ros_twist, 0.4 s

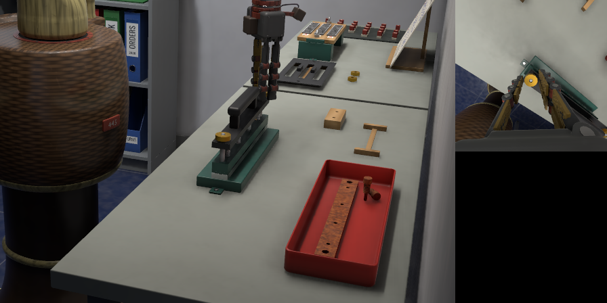R 512 150 119, 1 0 -100, 81 -58 1, 37. Base. Camera 1203 -1258 574, -45 82 -36, 87 49 5

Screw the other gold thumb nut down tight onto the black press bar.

twist: {linear: {x: -0.002, y: 0.000, z: 0.001}, angular: {x: -0.01, y: 0.00, z: 1.92}}
gripper: {position: 0.037}
cmd_vel: {linear: {x: 0.000, y: 0.000}, angular: {z: 0.000}}
